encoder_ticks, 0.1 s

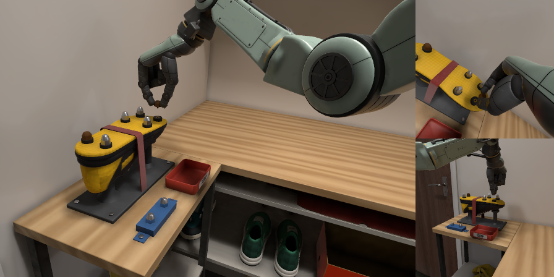R joints 13 44 68 22 -82 -35, 807 -74 202, 0 0 -100, 91 42 0, 4, tips 19 41 148, 21 73 150, 8 54 76, -14 52 67. Torso joints 712. Camera 278 316 386, 61 -68 -39, -72 -69 9
2195,2547,2822,2297,1119,1646,4,19,41,148,21,73,150,8,54,76,-14,52,67,712

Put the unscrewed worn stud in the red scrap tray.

2195,2551,2825,2297,1110,1649,0,21,45,147,22,70,148,8,53,77,-14,51,69,712
